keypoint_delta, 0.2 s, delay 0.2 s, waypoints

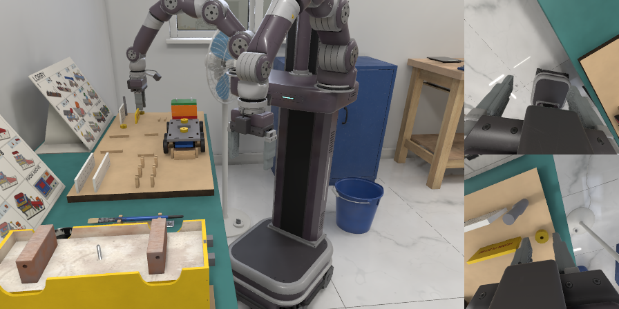R -397 425 1515, 0 100 -1, 2 1 100, 38. L 49 359 808, 0 100 0, -78 0 62, 94. Base. Camera 483, 0 40 92, 100 -1 0

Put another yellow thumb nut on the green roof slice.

R500516500500500500500500500 L500500499 B499499500
